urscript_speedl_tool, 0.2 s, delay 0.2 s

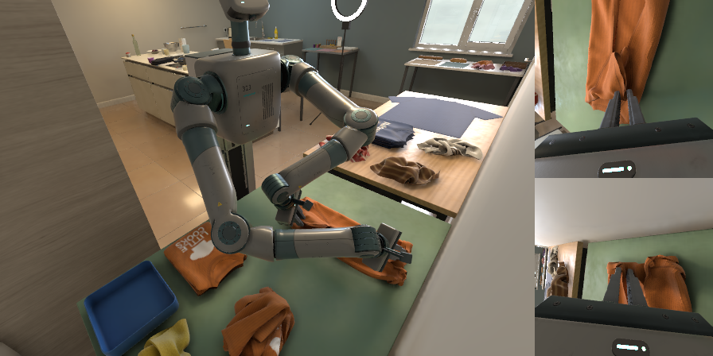R 402 669 512, 68 65 35, -47 74 -48, 14. L 100 658 661, 35 86 36, -32 47 -82, 16. Base. Camera 699, -2 57 82, 100 4 0

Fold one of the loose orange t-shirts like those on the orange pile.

speedl(in_tool([-0.035, -0.004, -0.161, -0.47, -0.03, -0.07]), a=5) # right
rq_move(226) # right
speedl(in_tool([0.008, -0.071, -0.086, -0.35, -0.09, 0.36]), a=5) # left
rq_move(224) # left
set_base([0.000, 0.000, 0.00])
